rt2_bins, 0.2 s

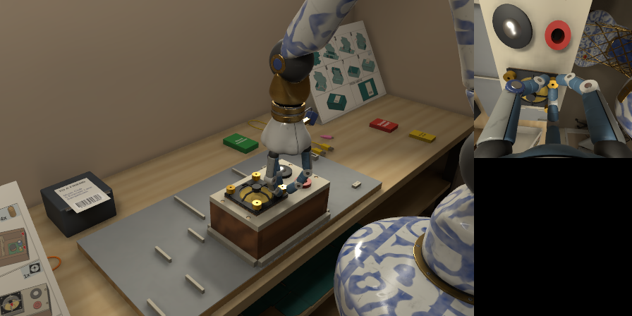R 405 15 140, 1 0 -100, -93 37 -1, 12, tips 0 -14 147, 13 7 146, -12 7 146. Base. Camera -30 545 584, 64 -60 -49, -68 -73 0

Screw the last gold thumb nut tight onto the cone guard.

0 128 128 128 128 128 73 255 128 130 127 128 128 128 128 128 128 128 128 128
